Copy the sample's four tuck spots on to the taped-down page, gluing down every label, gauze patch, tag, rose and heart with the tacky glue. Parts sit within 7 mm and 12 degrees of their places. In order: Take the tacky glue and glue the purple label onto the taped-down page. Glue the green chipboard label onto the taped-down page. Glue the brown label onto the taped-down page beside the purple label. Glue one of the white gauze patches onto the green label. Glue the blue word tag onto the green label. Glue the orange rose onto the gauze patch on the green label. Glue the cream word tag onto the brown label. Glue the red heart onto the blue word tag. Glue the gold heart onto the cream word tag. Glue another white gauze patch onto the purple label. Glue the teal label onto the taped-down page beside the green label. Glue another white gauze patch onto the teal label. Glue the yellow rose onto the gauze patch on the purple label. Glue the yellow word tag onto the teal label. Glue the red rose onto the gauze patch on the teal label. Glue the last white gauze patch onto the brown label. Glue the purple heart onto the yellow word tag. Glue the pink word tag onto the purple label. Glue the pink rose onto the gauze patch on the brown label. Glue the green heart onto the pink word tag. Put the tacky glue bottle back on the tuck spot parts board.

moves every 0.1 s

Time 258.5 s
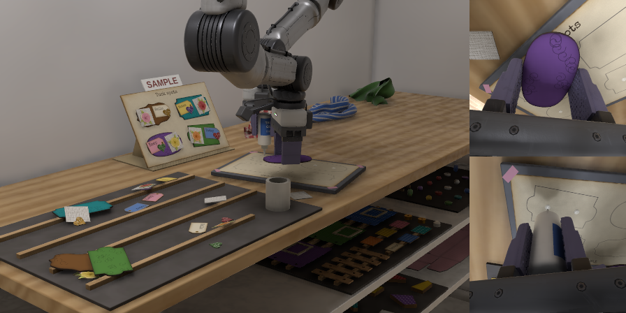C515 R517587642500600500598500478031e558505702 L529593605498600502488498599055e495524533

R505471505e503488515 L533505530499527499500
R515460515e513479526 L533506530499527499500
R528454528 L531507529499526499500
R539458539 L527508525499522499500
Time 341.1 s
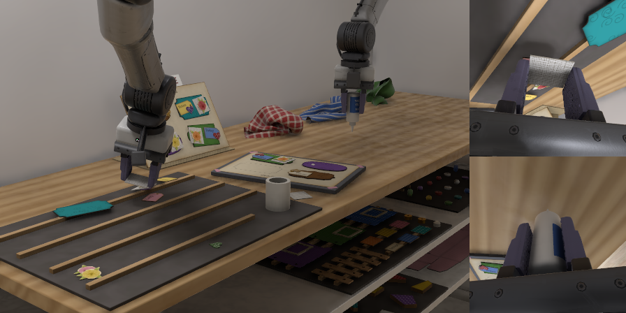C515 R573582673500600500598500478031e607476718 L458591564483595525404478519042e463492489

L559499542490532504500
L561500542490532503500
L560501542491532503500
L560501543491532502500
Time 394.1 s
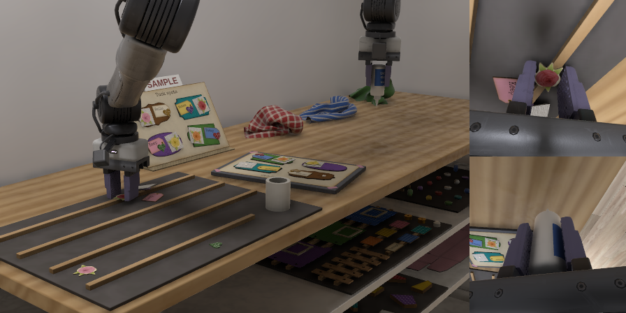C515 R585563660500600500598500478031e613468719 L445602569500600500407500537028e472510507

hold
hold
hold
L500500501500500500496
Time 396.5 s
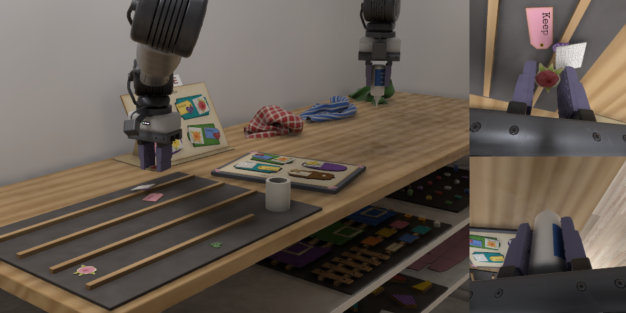C515 R585563660500600500598500478031e613468719 L463592586500600500413500550028e477514511

L554498550500512500500
L555501550500512499500
L555504550500512499500
L554506550500512500500
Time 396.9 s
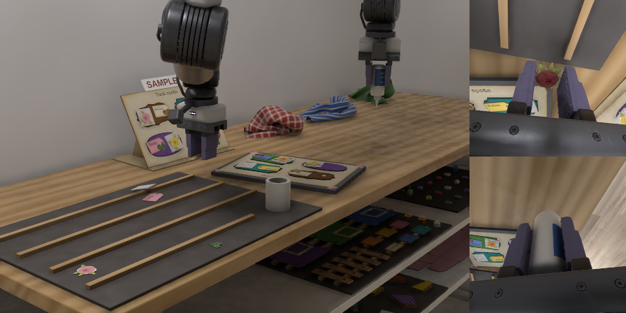C515 R585563660500600500598500478031e613468719 L485592606500600500423500564028e485521528

L552510548500512500500
L548514545501511500500
L535516532501508500500
L521516518500506500500
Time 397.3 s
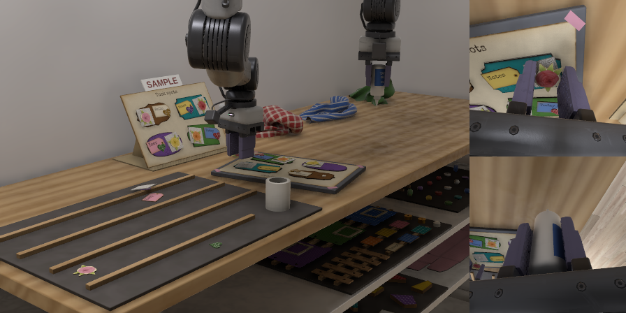C515 R585563660500600500598500478031e613468719 L504597624500600500434500575028e494525547

L507514506
L502511502
L500507500
L500504500
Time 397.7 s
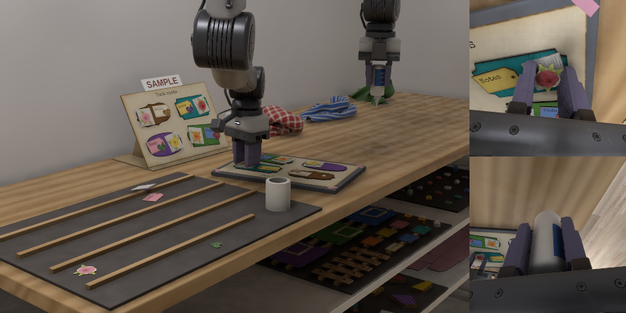C515 R585563660500600500598500478031e613468719 L506602625500600500436500577028e495525551

hold
hold
L500500500
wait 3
L500500500500500500523
hold
hold
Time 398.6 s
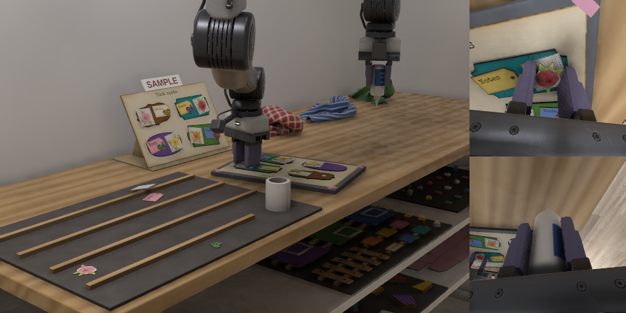C515 R585563660500600500598500478031e613468719 L506602625500600500436500576032e495525550

hold
hold
hold
hold
L500496500
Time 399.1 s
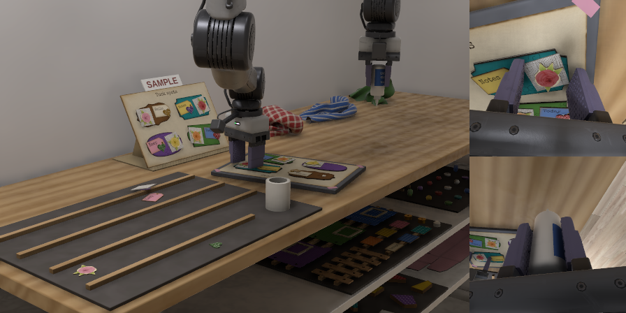C515 R585563660500600500598500478031e613468719 L506602625500600500436500576051e495525550

L499490500
L494485496499504500500
L486481490499509499500
L470481478498517498500
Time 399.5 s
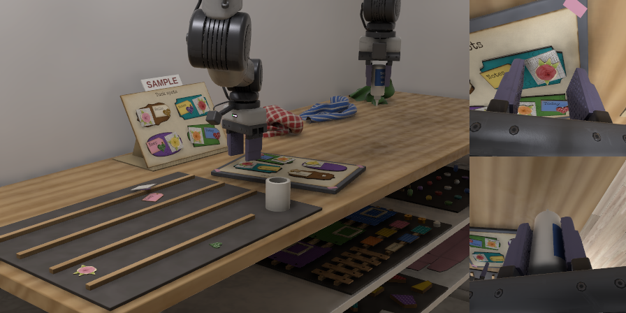C515 R585563660500600500598500478031e613468719 L504596624500600499440501580051e492525547

L453483467497524497500
L441488459496528497500
L439492457496529497500
L440497458496529496500
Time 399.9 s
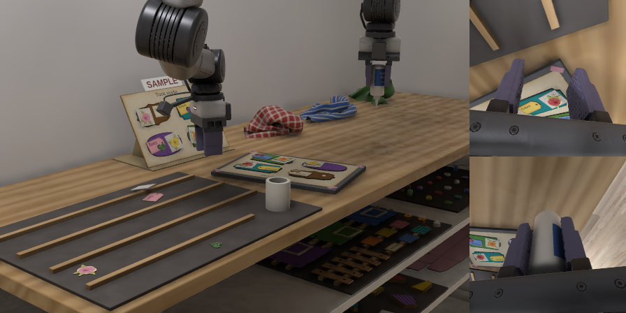C515 R585563660500600500598500478031e613468719 L483591609503600494473507596051e472519534

L440501458496528495500
L441506459497527494500
L445510460497526494500
L457513470498521496500
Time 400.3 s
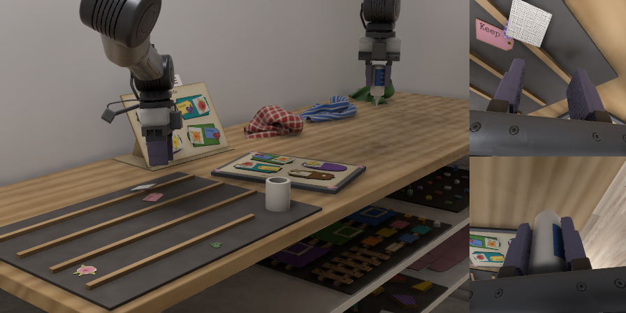C515 R585563660500600500598500478031e613468719 L459593592507599487512512599051e454509525

L473514481499515497500
L489511492500508498500
hold
hold
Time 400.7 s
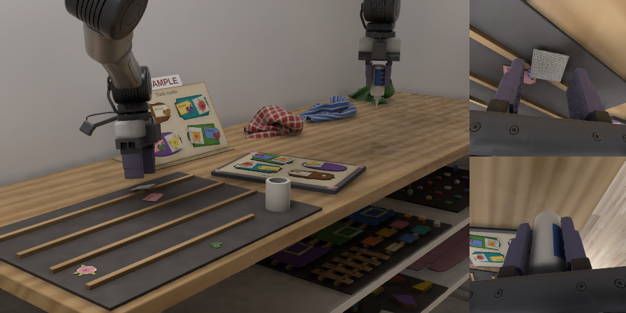C515 R585563660500600500598500478031e613468719 L452597587508599486526512596051e450507525

hold
hold
hold
L502501500499500498500
L504502499499500496500
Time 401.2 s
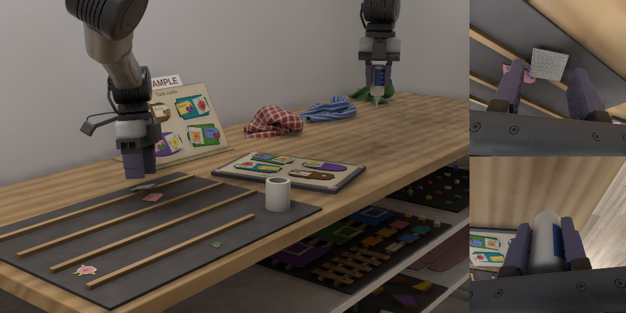C515 R585563660500600500598500478031e613468719 L452597587510598485526512596051e450507525

L505504499499500495500
L505507498499500495500
L505510498499500496500
L503511498
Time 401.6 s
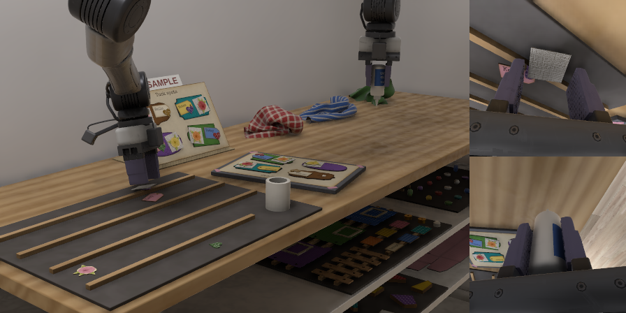C515 R585563660500600500598500478031e613468719 L454600586516597484527512596051e451508527

L502510498
L501507499
hold
L500501499
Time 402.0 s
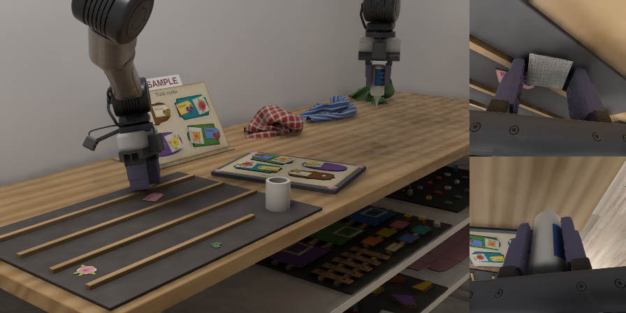C515 R585563660500600500598500478031e613468719 L455602586516597484527512596051e452509528

hold
hold
hold
L500501499499500500497
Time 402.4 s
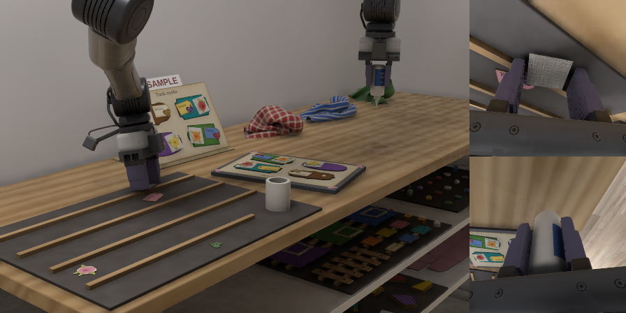C515 R585563660500600500598500478031e613468719 L455603586516597484527511596051e452509528

hold
hold
hold
L500501499500500500497
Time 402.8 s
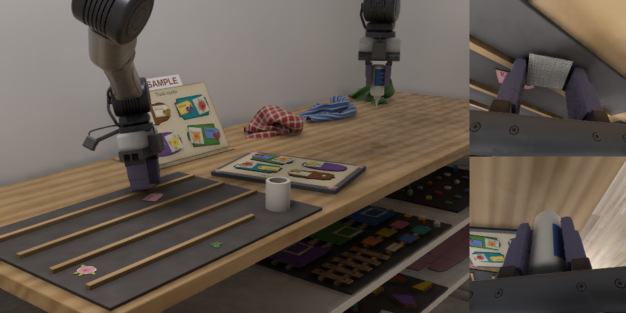C515 R585563660500600500598500478031e613468719 L455603586516597484527512596045e452509528

hold
L500501499499500500497
hold
L501501500500500500497
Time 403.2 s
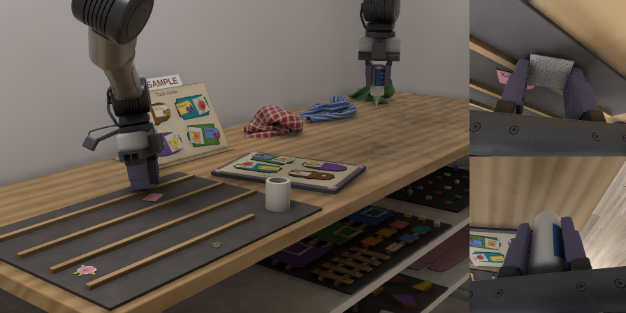C515 R585563660500600500598500478031e613468719 L455603586516597483527512595042e452509528

hold
L501500500
L500495500
L500490500
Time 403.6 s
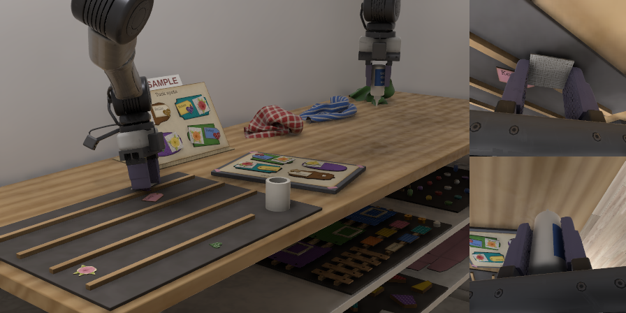C515 R585563660500600500598500478031e613468719 L455601586516597483527512595042e452509528

L499483500
L500481500
L500487500
hold
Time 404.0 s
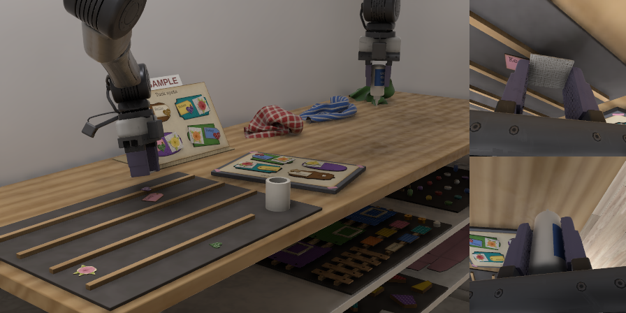C515 R585563660500600500598500478031e613468719 L455596586515597484527512596042e450506524

hold
L500500500
L502499500500498500500
L508495502499491502500
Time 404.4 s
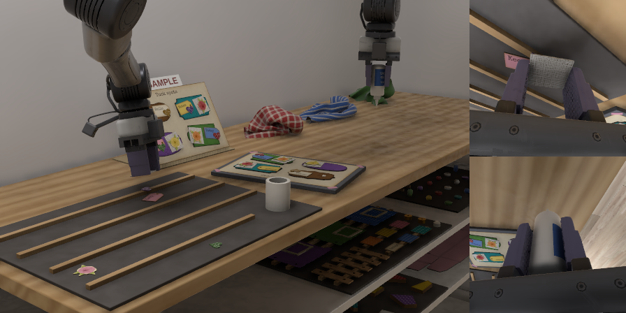C515 R585563660500600500598500478031e613468719 L455595586516597484525512596042e450506524

L518492504498482504500
L534491507497470506500e525512492
L546492509496460508500
L554495511496455509500
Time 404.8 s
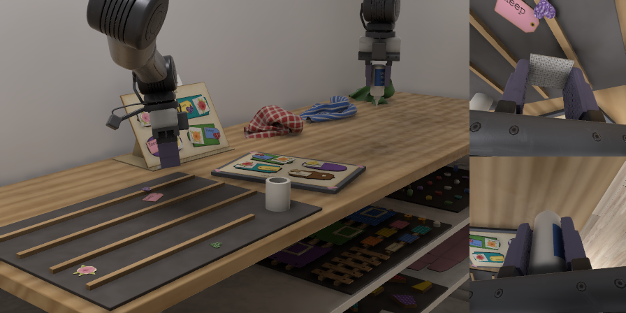C515 R585563660500600500598500478031e613468719 L470592589513598486479517596042e459511522

L553497511497454509500
L552498511497454508500
L553499511497454507500
L553500512498454507500
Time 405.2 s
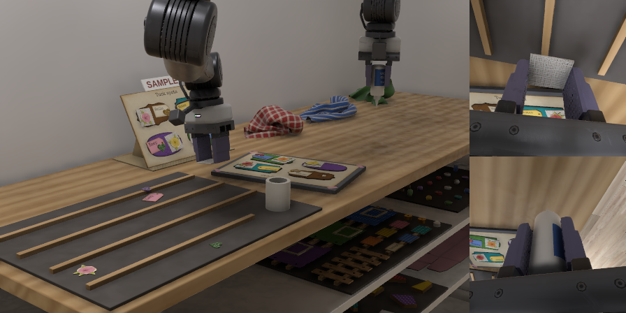C515 R585563660500600500598500478031e613468719 L491591594511599490424515563042e479518521

L553501511498454507500
L553502510498454506500
L553502511498454506500
L552503511499454506500
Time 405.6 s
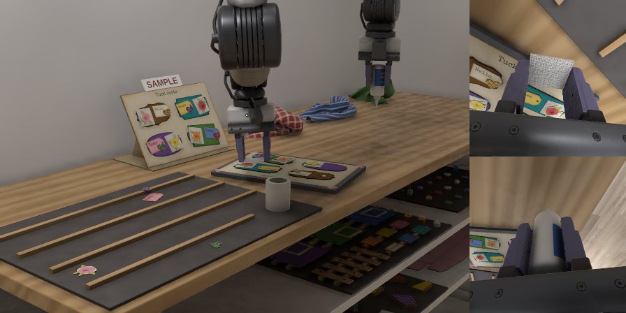C515 R585563660500600500598500478031e613468719 L513592598507599493400508503042e505521523

L553504511500454505500
L552506511500454505500
L551507511500454505500
L550510511500455504500
